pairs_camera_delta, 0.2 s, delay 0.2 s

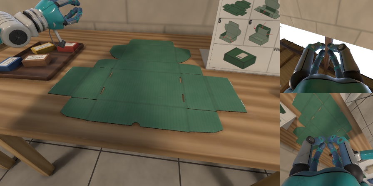R 47 -258 196, 0 74 67, -99 -8 9, 12, tips 0 -13 123, 12 0 123, 0 13 123, -12 0 123. L -222 -300 472, 56 -63 54, -51 25 82, 12, tips 0 12 124, 12 0 123, 0 -13 123, -13 0 124. Base. Head 7 42. Camera 1049, 0 -74 -67

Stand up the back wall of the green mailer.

R: position x=+1 y=+0 z=+0 grip=-1 thumb thumb_x=+0 thumb_y=+0 thumb_z=+0 index index_x=+0 index_y=+0 index_z=+0 middle middle_x=+0 middle_y=+0 middle_z=+0 ring ring_x=+0 ring_y=+0 ring_z=+0 | L: position x=+55 y=+69 z=+84 rotation rx=-43.7 ry=+2.1 rz=-13.8 grip=-1 thumb thumb_x=+0 thumb_y=+0 thumb_z=+0 index index_x=+1 index_y=+0 index_z=+0 middle middle_x=+0 middle_y=+1 middle_z=+0 ring ring_x=+0 ring_y=+0 ring_z=+0
